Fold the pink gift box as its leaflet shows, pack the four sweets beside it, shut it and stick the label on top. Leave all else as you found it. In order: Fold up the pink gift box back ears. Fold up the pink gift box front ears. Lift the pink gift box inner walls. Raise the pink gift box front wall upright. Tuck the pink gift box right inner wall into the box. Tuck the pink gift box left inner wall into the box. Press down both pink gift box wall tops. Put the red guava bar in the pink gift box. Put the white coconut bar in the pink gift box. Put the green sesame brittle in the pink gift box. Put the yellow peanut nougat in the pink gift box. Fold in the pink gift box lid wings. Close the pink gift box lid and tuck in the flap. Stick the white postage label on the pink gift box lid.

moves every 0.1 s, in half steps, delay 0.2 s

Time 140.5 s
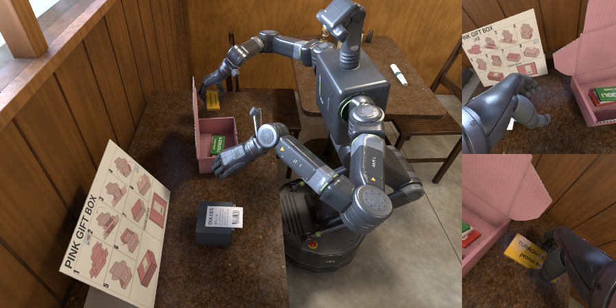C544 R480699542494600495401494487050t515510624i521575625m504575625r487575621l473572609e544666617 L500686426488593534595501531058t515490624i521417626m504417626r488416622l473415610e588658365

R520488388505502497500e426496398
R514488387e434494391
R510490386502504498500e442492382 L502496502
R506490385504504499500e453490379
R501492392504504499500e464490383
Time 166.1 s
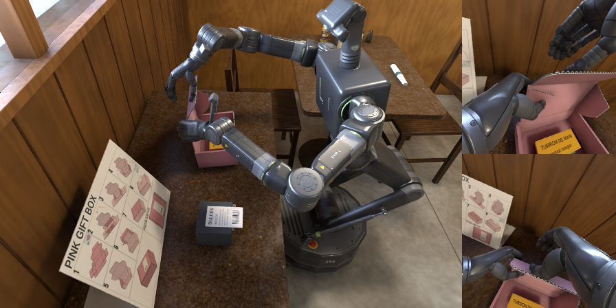C544 R461655479501594467400499495042t515521624i521577625m504577625r488578622l473580609e517639563 L465680474495561579600501505002t519457621i520440624m505441623r488442621l473441609e551664387

R514544501509500498500t500490500
R508530500506500499500
R504514501t499491500
Rt499492501 Lt497473485
hold
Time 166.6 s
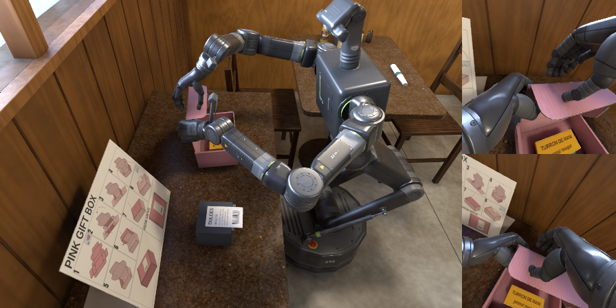C544 R465663479501597474400500494046t516516624i521577625m504577625r488578622l473580609e517642564 L465680474495561579600501505002t519457621i520440624m505441623r488442621l473441609e551664387

Rt499495501
hold
Rt499498500
hold
Rt498499500
Lt496473485r501502500
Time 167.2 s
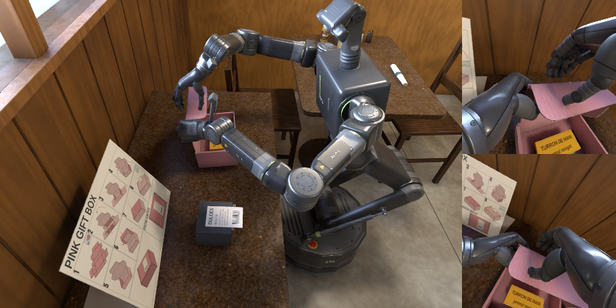C544 R465663479501597475400500494050t516513624i521577625m504577625r488578622l473580609e517642563 L465680474495561579600501505002t519457621i520440624m505441623r487442621l473441609e551664387

Rt498499500 L500506502t495476487i500520491m500505498
R501504504t498500500 L499504504t493483492i500516493m500503499r500501500
Rt499501500 L501504506t494490496i500511496m500502500r499500500
R501506506t500504500i500498500m500499500 Lt498496499i501504499m500501500r499500500
R501506506t500502500i500500501m501500500 L503504505t501500500i501500500m500500499r501500500l500499500
R501506506t499502500 L505504503t502500499i500499500m500499499r501499500l500498500
